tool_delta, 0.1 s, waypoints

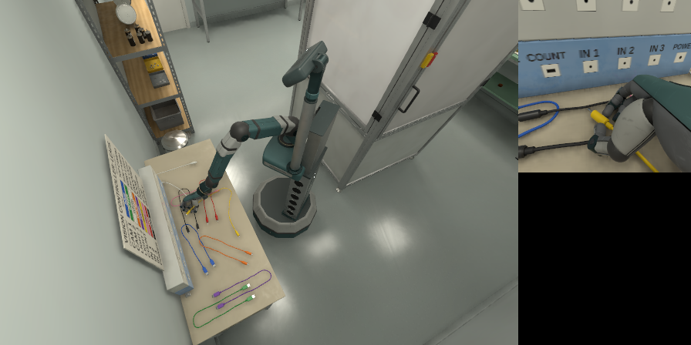R -395 1285 546, -14 75 -64, -99 -5 15, 6, tips 19 31 107, 18 60 108, 6 44 74. Base. Camera 1283, 1 84 54, 100 -1 0

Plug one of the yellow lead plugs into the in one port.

R499501500500500501494t499505498i501493498m500500497 B499500500
